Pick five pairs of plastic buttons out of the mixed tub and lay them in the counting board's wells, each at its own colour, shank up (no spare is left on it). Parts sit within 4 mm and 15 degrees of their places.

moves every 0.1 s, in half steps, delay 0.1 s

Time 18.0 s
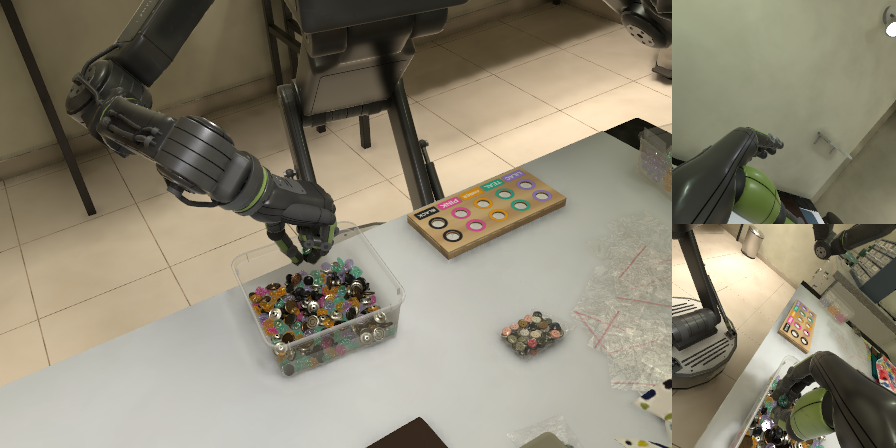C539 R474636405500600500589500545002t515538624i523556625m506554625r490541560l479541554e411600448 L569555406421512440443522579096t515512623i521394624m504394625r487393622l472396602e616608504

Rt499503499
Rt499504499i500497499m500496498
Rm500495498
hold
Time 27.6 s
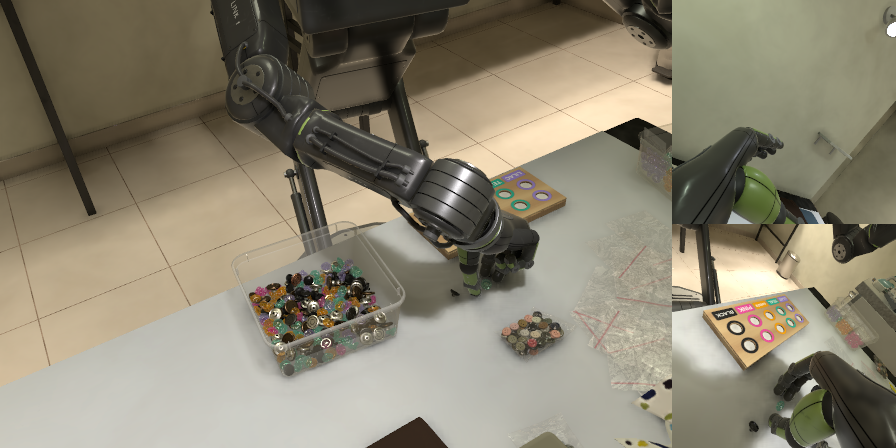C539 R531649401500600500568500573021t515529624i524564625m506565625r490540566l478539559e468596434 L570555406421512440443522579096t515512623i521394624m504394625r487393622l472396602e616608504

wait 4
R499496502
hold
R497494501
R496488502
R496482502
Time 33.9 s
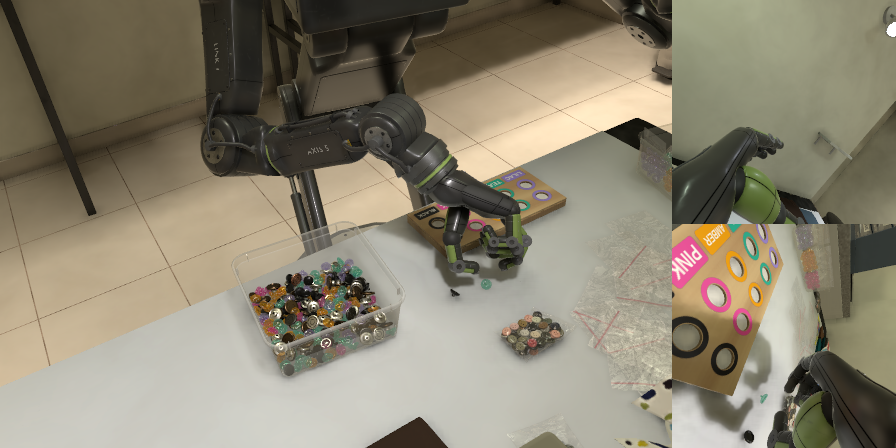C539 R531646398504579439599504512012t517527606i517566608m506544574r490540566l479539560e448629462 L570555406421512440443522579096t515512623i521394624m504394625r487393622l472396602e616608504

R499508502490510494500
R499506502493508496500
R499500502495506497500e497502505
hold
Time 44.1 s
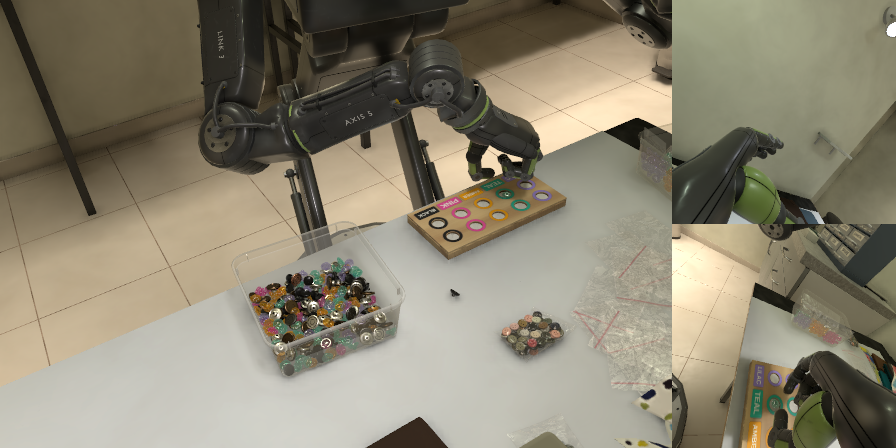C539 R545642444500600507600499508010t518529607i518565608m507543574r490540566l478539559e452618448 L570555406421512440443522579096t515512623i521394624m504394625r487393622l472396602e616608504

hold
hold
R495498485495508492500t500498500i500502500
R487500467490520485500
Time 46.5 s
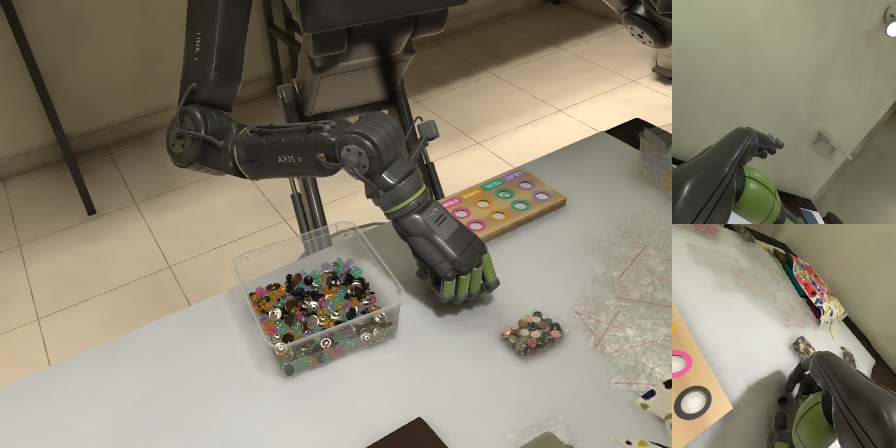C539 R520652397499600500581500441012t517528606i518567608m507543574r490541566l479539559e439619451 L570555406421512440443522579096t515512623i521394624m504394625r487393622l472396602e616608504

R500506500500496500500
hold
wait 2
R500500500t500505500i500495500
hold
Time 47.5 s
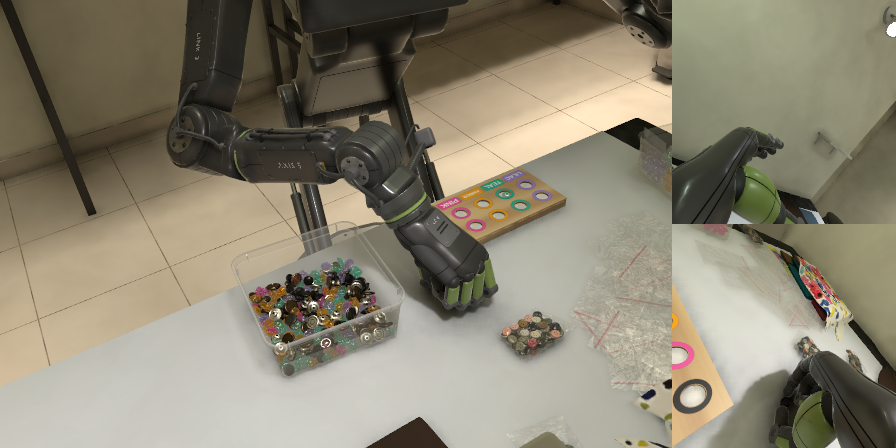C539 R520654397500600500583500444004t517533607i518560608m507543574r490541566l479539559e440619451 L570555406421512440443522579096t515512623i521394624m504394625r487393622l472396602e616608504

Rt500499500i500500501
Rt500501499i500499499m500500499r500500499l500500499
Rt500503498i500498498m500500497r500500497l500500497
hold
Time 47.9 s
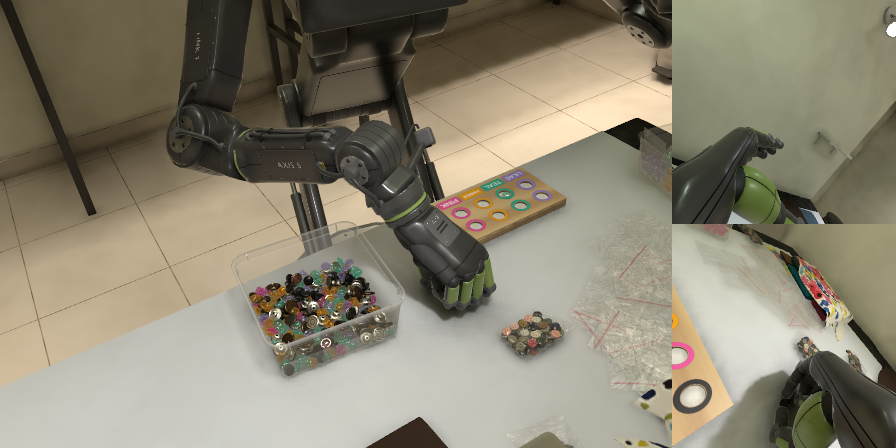C539 R520654397500600500583500444003t517532607i519558608m507543574r490540566l479539559e440619451 L570555406421512440443522579096t515512623i521394624m504394625r487393622l472396602e616608504

R499496502t501504499i501496499m500500497r500500497l501500497
R499492502t500502499i500497499m500500497r500500497
R499488502i500498499m500500497l500501498
R499484502i500498499m500500497r499501498
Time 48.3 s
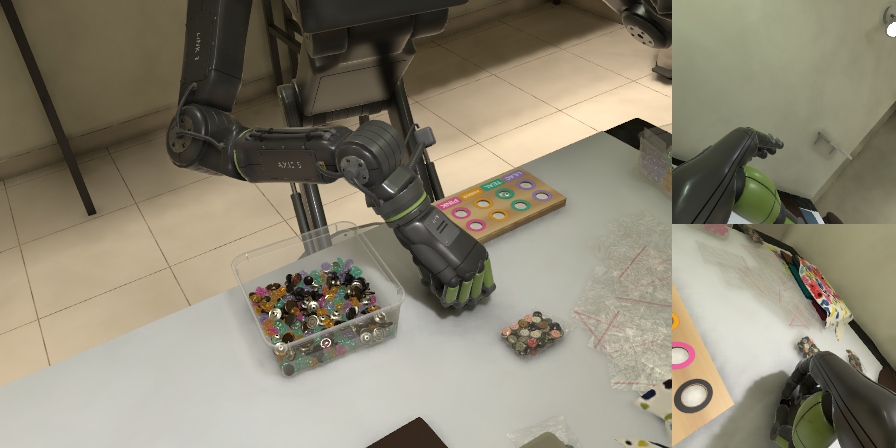C539 R520653397499600500583501444001t518534606i519557608m507544570r491540562l479539555e440619451 L570555406421512440443522579096t515512623i521394624m504394625r487393622l472396602e616608504

R499478502
R497472501t500501500
R497472501
R499478502
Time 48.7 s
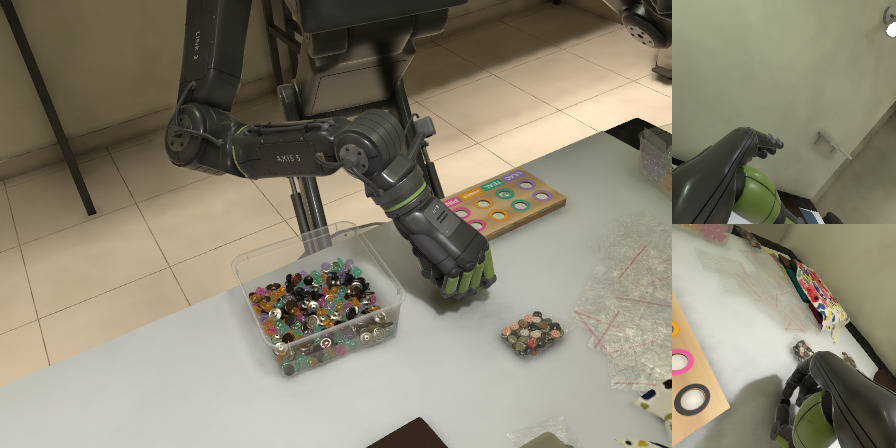C539 R520649397500600500583500444001t518534606i518558608m507544567r490541560l479540554e439618450 L570555406421512440443522579096t515512623i521394624m504394625r487393622l472396602e616608504

R499486502
hold
hold
hold
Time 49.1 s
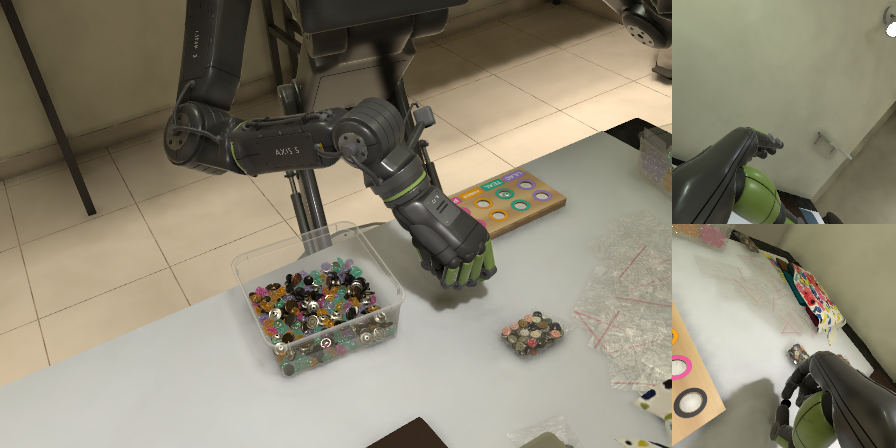C539 R520646397500600500583500444001t517534606i518557608m507544567r490541560l479540554e439617449 L570555406421512440443522579096t515512623i521394624m504394625r487393622l472396602e616608504

R502500501500512500500
R503500502500526500500
R509502505498542499500
R511502504498554499500
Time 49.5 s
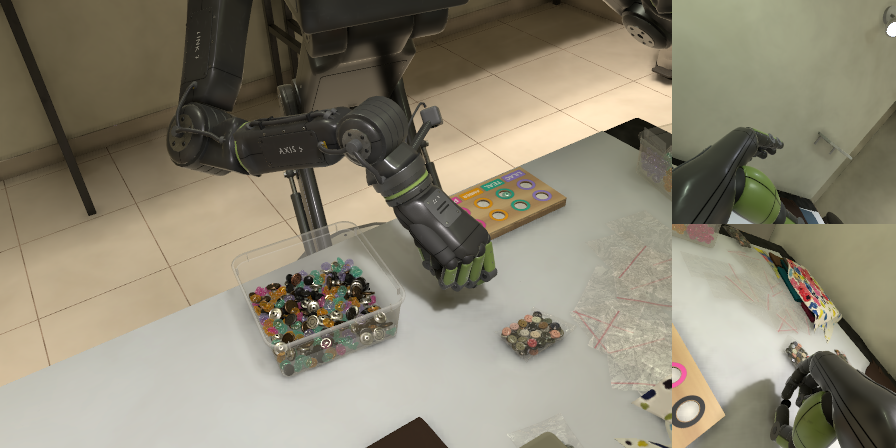C539 R521646397499600500577501436001t517534606i518557608m507544567r490541560l479540554e441618450 L570555406421512440443522579096t515512623i521394624m504394625r487393622l472396602e616608504

R513504505500560500500
R513502505500562500500t500502499i500498499m500500501r500500501l500500501
R511502504498562499500i500498500e549512511
R511504504497562501500t500504501i500497501m499500507r500499506l500499505e548502501
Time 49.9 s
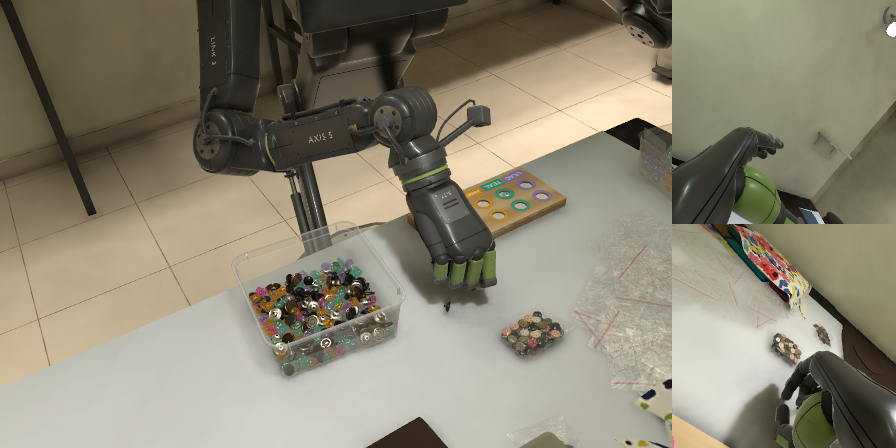C539 R524648398500600501543500410000t518535606i519555607m507544567r490541560l478540554e449623454 L570555406421512440443522579096t515512623i521394624m504394625r487393622l472396602e616608504

R511504504499562502500t500504501i500497501e556500503
R511500504500562500500i500497501e565500508
R513502505498562499500t500504500i500498500l501500501e570498511
R510502506498552499500t500499500i500499500
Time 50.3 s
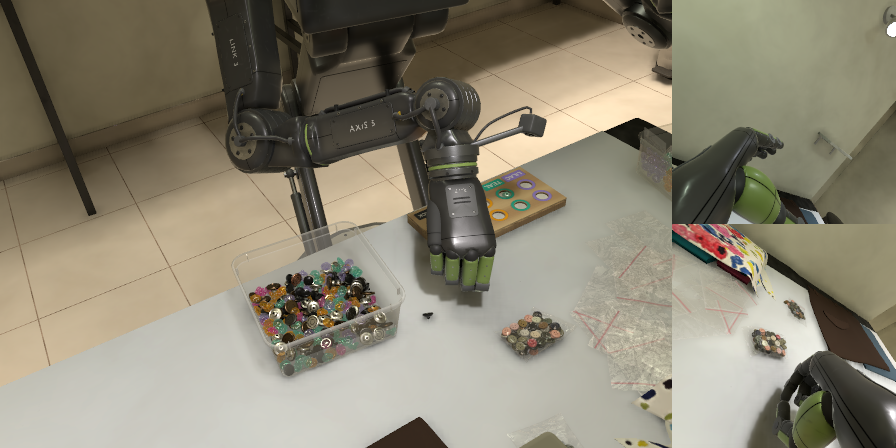C539 R526649399500600500498500400000t518539606i519553608m506543574r490540566l478539559e461624455 L570555406421512440443522579096t515512623i521394624m504394625r487393622l472396602e616608504

R504500505500528500500t500502499i501497498m500500499r500500499l501500499
Rm500500497r500500497l500500498
Rl500500497
Rm500500497r500500497
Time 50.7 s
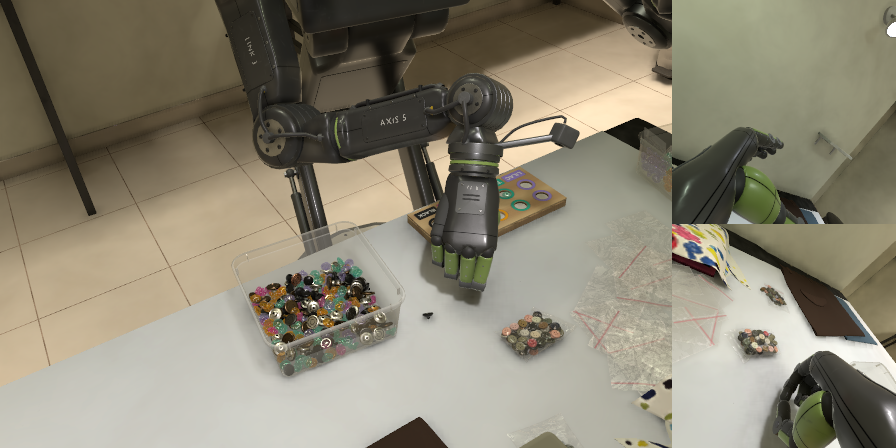C539 R528649400500600500474500404000t517540606i520552608m506543572r490540565l479539558e469623457 L570555406421512440443522579096t515512623i521394624m504394625r487393622l472396602e616608504

Rm500500497r500501498l500501498
R499500502500506500500m500500498
R505512503500526500500t500498499i499502499m500500501r500500501l501500500e525494501
R510520503500540500500t500493500i499509500m500500502r500500502l501499502e534486494
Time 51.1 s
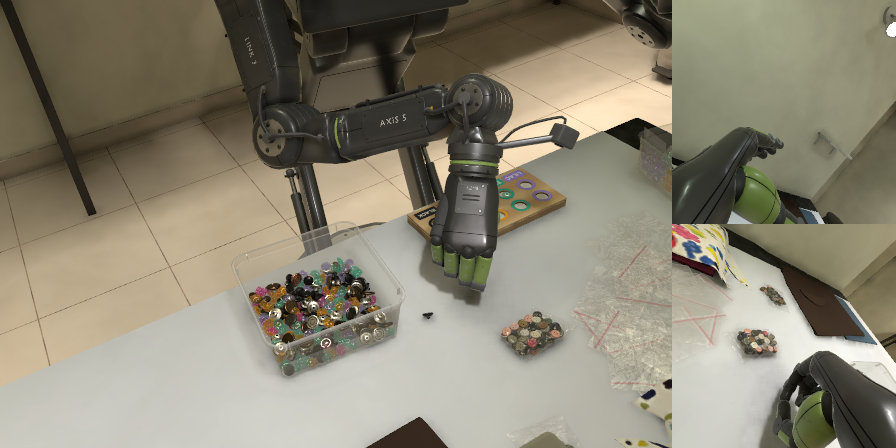C539 R528650400500600500472500404000t517540606i520551608m506543569r490541562l478540556e470623457 L570555406421512440443522579096t515512623i521394624m504394625r487393622l472396602e616608504

R505514503500528500500t500489501i498513500m500499504r500499503l501499503e520484489
Rt500491502r500500502e502488489
Rt500495500m500500502r500500502l500500502
R497498501m500501501e494494490
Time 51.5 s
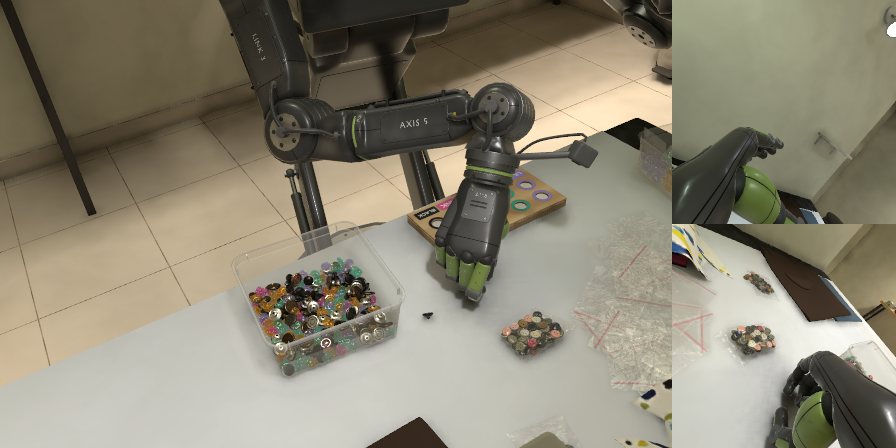C539 R530653400500600500455500411006t517531607i518562608m506542572r490540564l479539558e474621455 L570555406421512440443522579096t515512623i521394624m504394625r487393622l472396602e616608504

Rm500501501e492492486
R497494501m500501501
R497488501e495490488
R499482502e496488484
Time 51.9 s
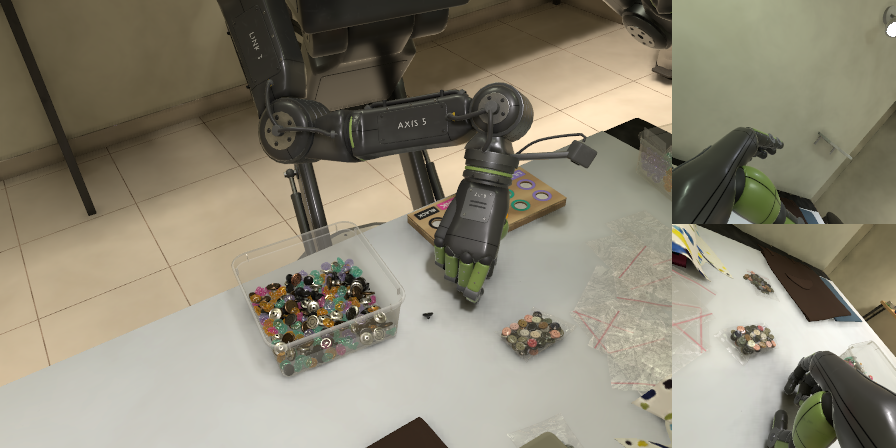C539 R529653400500600500455500411010t517529606i517565608m506543574r490540566l479539559e472620453 L570555406421512440443522579096t515512623i521394624m504394625r487393622l472396602e616608504

R500474507e500490488
R503470511
R503466511
R503470511
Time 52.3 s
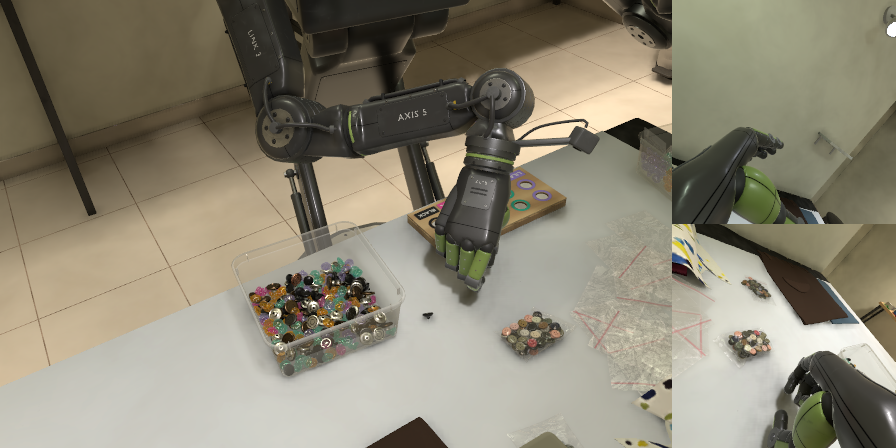C539 R530648401500600500455500411011t517529606i517565608m506543574r490540566l479539559e472617451 L570555406421512440443522579096t515512623i521394624m504394625r487393622l472396602e616608504

R500482507
hold
hold
R495496497499492509500t500505500i500495500
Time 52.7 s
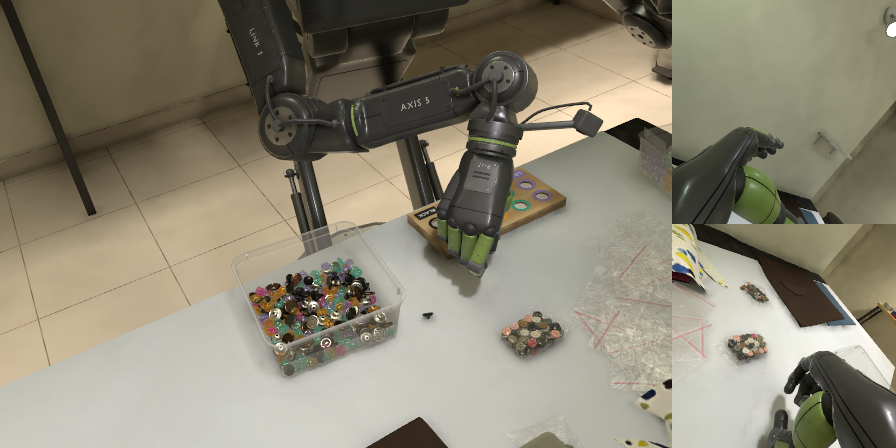C539 R531644403500600500455500411011t517529606i517565608m506543574r490540566l479539559e473617451 L570555406421512440443522579096t515512623i521394624m504394625r487393622l472396602e616608504

R490494494499480518500
R484494491498466527500i500495500
R481494489498458536500t500502500i501495500
R480492486498454538500i501495500
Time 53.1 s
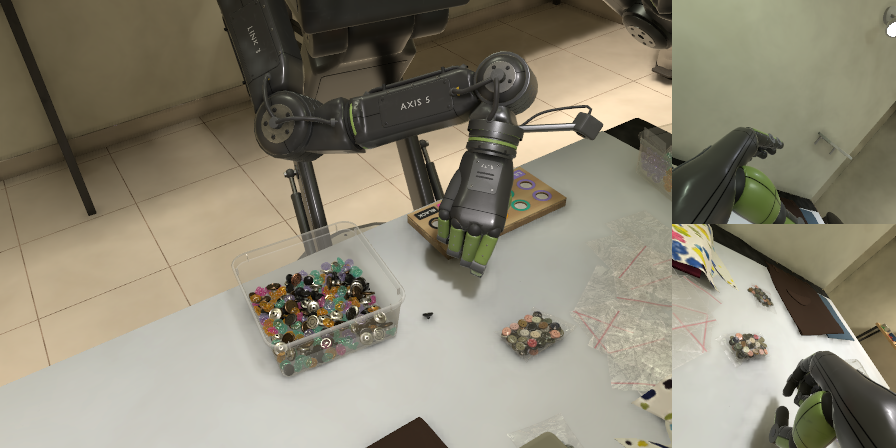C539 R529643401491600499464496407005t517533606i518561608m506543574r490540566l479539559e471615448 L570555406421512440443522579096t515512623i521394624m504394625r487393622l472396602e616608504

R479492485498452538500t500502500i501495500
R475494483497452540500t500503500i500495500e468474472
R472498481498452538500t500503500i500495500
R469502477500452539500t500503500
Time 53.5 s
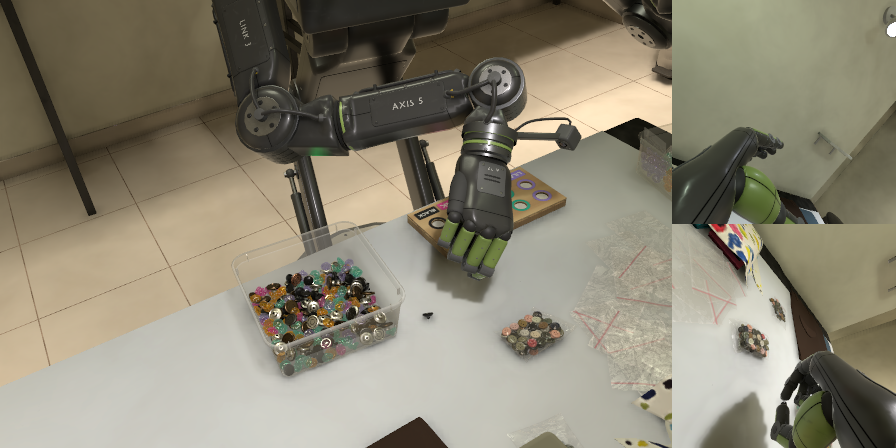C539 R523642397461591488507489401000t517535607i519555608m506544574r490540566l479539559e466610442 L570555406421512440443522579096t515512623i521394624m504394625r487393622l472396602e616608504

R466504475500454539500t500503500
R465506477498458536500t500504500
R463508476499462530500t500505500
R465512477500476519500t500501499i500498499
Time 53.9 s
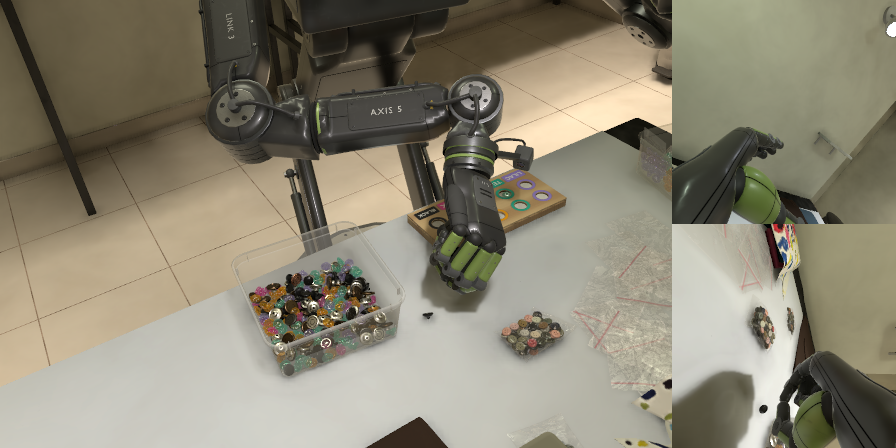C539 R517642392445579473539495408000t517538607i519552608m506544574r490540566l479539559e457606438 L570555406421512440443522579096t515512623i521394624m504394625r487393622l472396602e616608504

R468512479500490507500t501502498i501496498m500500498r500500498l500500499
R476512486m500500497r500500497l500500498
R483508490m500500497r500500497l500500497
R491502495t500502499m500500497r500500497
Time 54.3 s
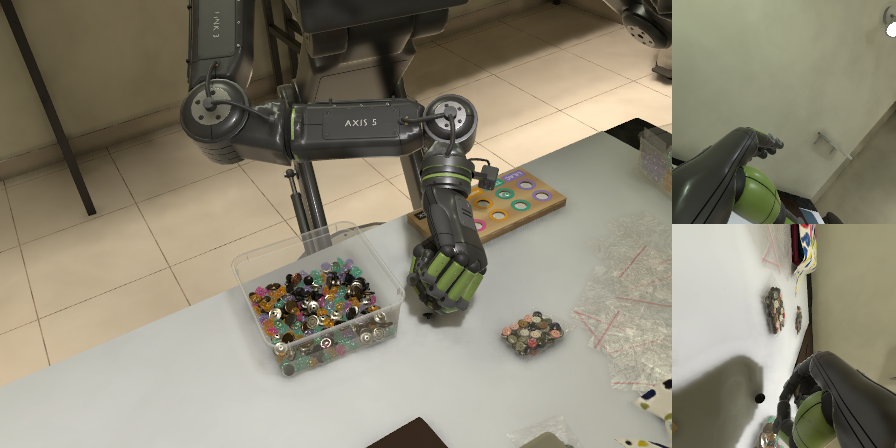C539 R509645386441572464553500415000t518540606i519551608m506544572r490540564l479539558e450605438 L570555406421512440443522579096t515512623i521394624m504394625r487393622l472396602e616608504

Rm500500497r500501498l501501498
Rr500501498
Rl500501499
R497500501
R495506501i500498499
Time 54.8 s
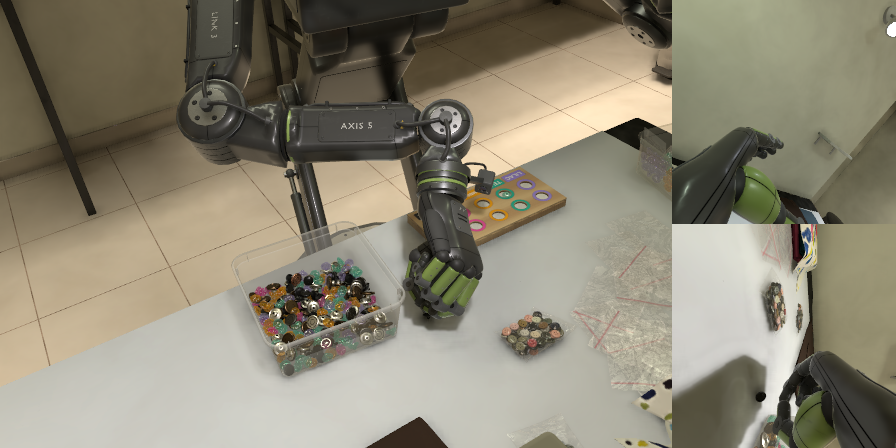C539 R509645385441572464553500415000t518540606i520551608m506544568r490541561l479540555e449605438 L570555406421512440443522579096t515512623i521394624m504394625r487393622l472396602e616608504

R492514502
R490518501t500501499
R488520500
R490518501
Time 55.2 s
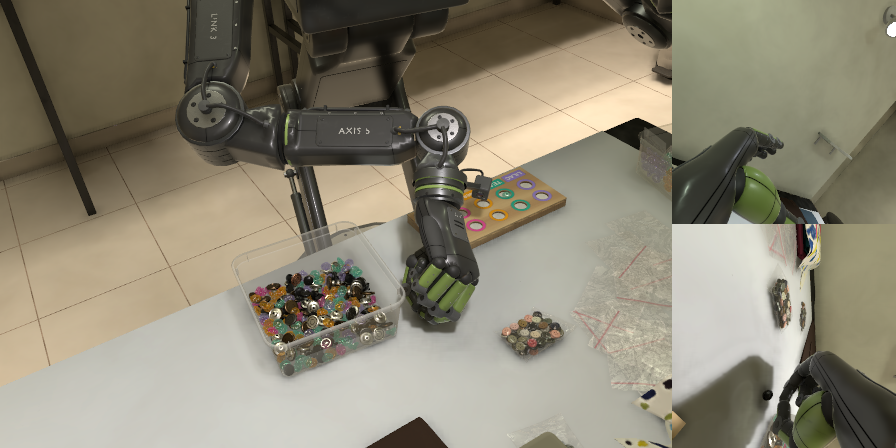C539 R507648385441572464552500415000t517539606i519551608m506544568r490541561l478540555e448606438 L570555406421512440443522579096t515512623i521394624m504394625r487393622l472396602e616608504

R496514502e498500499
R502508504
R509502505
R513500510
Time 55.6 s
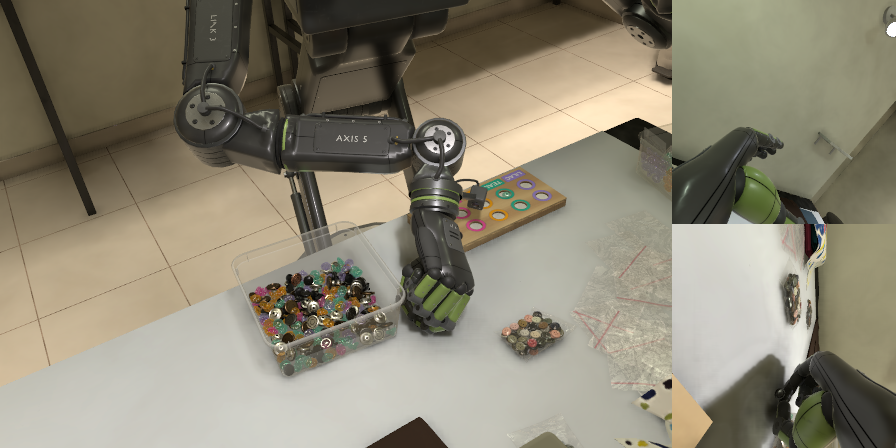C539 R506652386441572464553500415000t517539606i519551608m506544568r490541561l478540555e448607439 L570555406421512440443522579096t515512623i521394624m504394625r487393622l472396602e616608504

R517500515
R520500517t501504498i501497498m500500499r500501499l501500499
R523500516m500501498r500501498l500500498
R523500516m500501498
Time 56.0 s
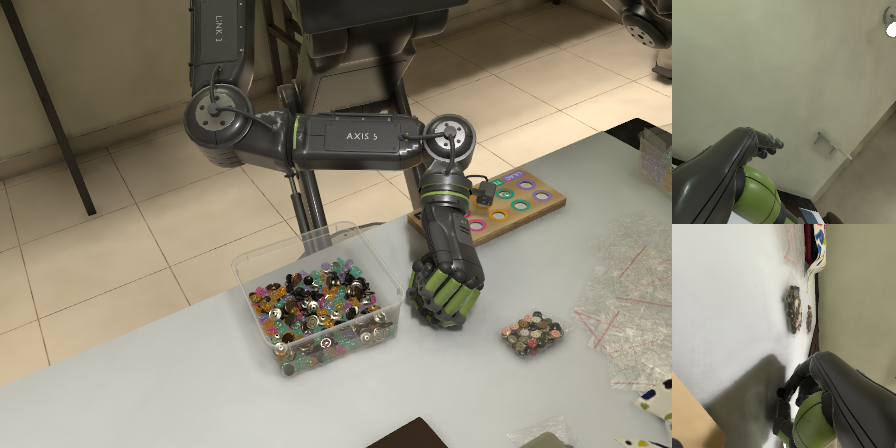C539 R510652388441572464553500415000t517539606i519550608m506544568r490541560l478540555e451607439 L570555406421512440443522579096t515512623i521394624m504394625r487393622l472396602e616608504

R522498518i500497498m500501498r500501498l500501498
R522498518m500500498
R523498516
R523498516
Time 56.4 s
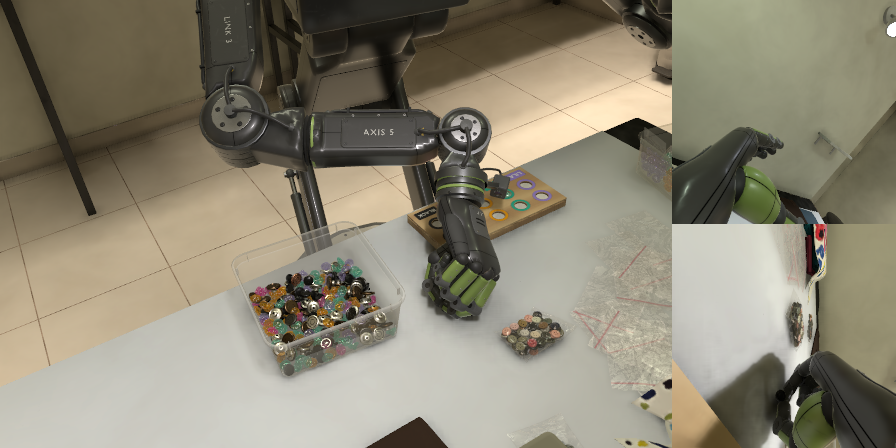C539 R516652391441572464553500415000t518539606i519550607m506545565r490543558l478541552e456608440 L570555406421512440443522579096t515512623i521394624m504394625r487393622l472396602e616608504

R520498517
R520498517
R523498516
R521498515t500503499i500498499
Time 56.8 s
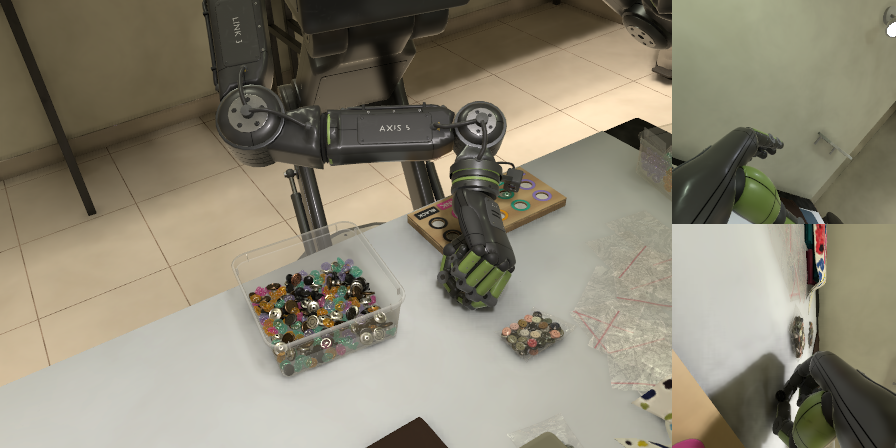C539 R521652395441572464553500415000t518539606i519550607m506544565r490543558l478541552e461609441 L570555406421512440443522579096t515512623i521394624m504394625r487393622l472396602e616608504

R517498515m500500502r500499501l501499501
R512498512
R509498508
Rr499500501l500500501
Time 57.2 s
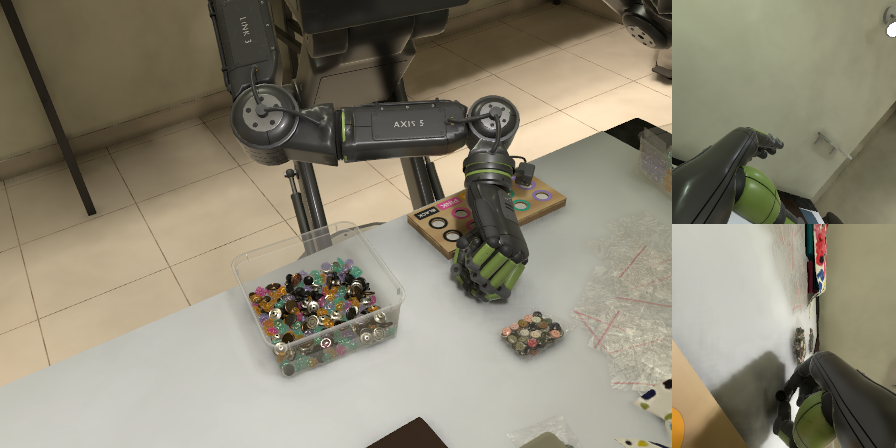C539 R525652397441572464553500415000t517540606i519551608m506544566r490542559l479541553e465610442 L570555406421512440443522579096t515512623i521394624m504394625r487393622l472396602e616608504

Rm500500501
Rt501502499r500500501l500500501
Rm500500501
Rt501503499
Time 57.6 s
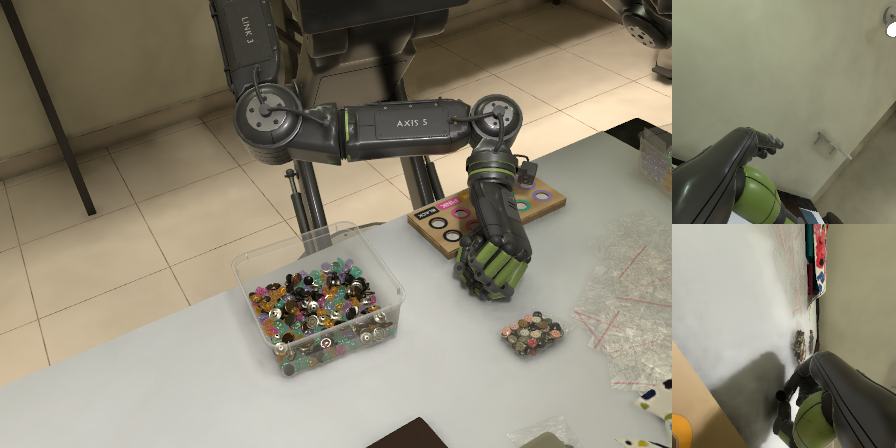C539 R526652398441572464553500415000t517540606i519551608m506544567r490542560l479541554e465610442 L570555406421512440443522579096t515512623i521394624m504394625r487393622l472396602e616608504

hold
R496496500t500499499i500502499m500500502r500499501l500500501
R494490499t500493501i499510500m500499504r500500502l501498503
R494480499500498500500t500489500i498514500m500499504r499501504e493488491
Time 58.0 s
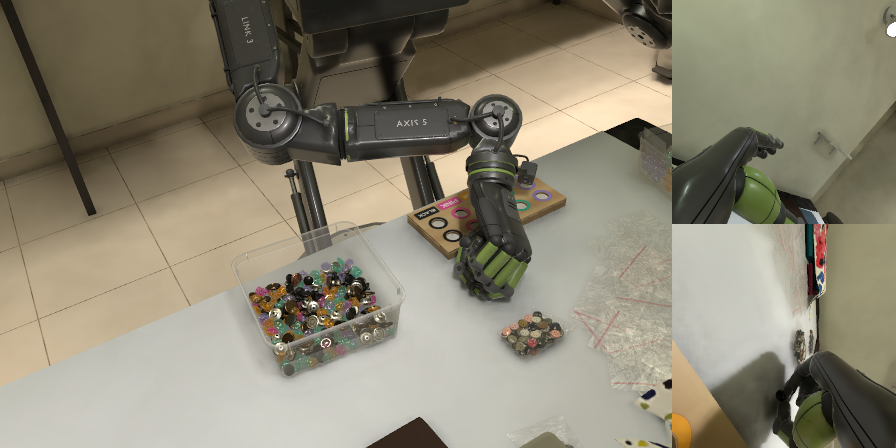C539 R526652398441572464553500415000t518540606i519551608m507544567r490542560l479540554e465610442 L570555406421512440443522579096t515512623i521394624m504394625r487393622l472396602e616608504

R496474500504494498500t500490501i498512501m500499504r500501503l501499503e487484487
R496478502513484489500m500500502r500500502l500500502
R498482503525472482500m500501502
R497488505534462478500t500499500r500499501l500500501
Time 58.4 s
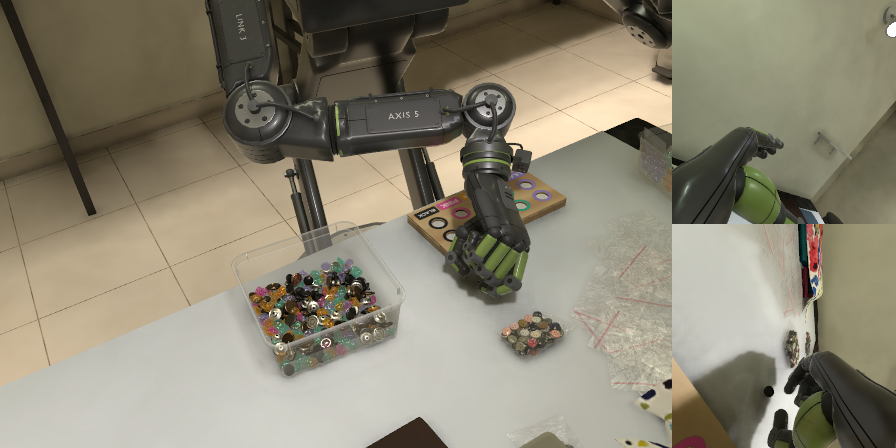C539 R525648397444574463556501417010t517529606i517565608m507543573r490542564l479539558e461608440 L570555406421512440443522579096t515512623i521394624m504394625r487393622l472396602e616608504

R499492506539456474500
R499492506542454472500r500499501
R499492506542454472500r500499501
R500492507541454471500
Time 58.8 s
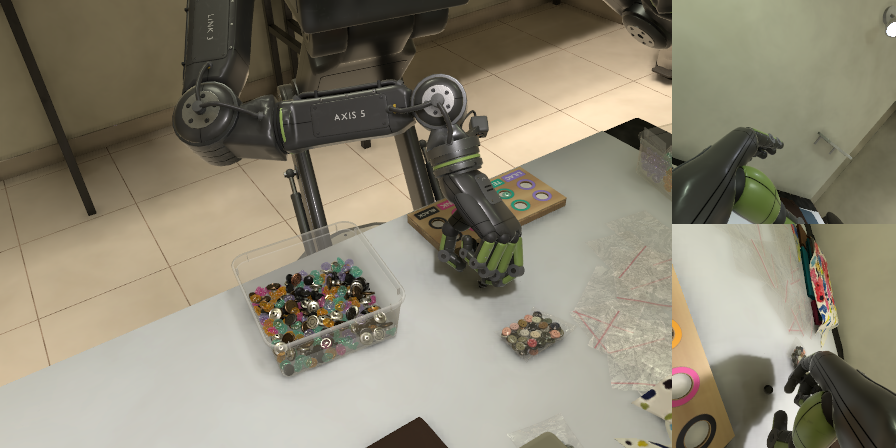C539 R526647399471592474581508442012t518528607i517566608m507544574r490541565l479539559e446605438 L570555406421512440443522579096t515512623i521394624m504394625r487393622l472396602e616608504

R501492505540456472500
R501492503532464477500
R499492502523474481500
R499496502513486489500
